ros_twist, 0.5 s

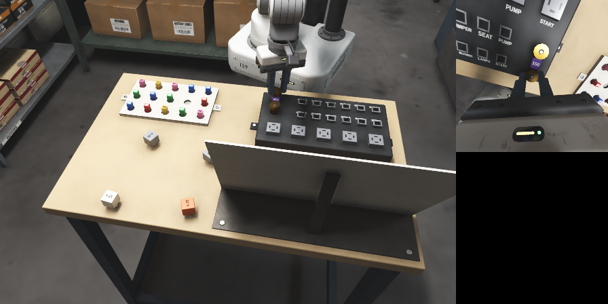R 329 150 87, 0 0 -100, 71 -70 0, 24. Base. Camera 1002 433 679, -54 -36 -76, -53 85 -2

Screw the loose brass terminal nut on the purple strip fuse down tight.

twist: {linear: {x: -0.001, y: -0.002, z: 0.000}, angular: {x: 0.00, y: 0.00, z: -0.05}}
gripper: {position: 0.034}
cmd_vel: {linear: {x: 0.000, y: 0.000}, angular: {z: 0.000}}
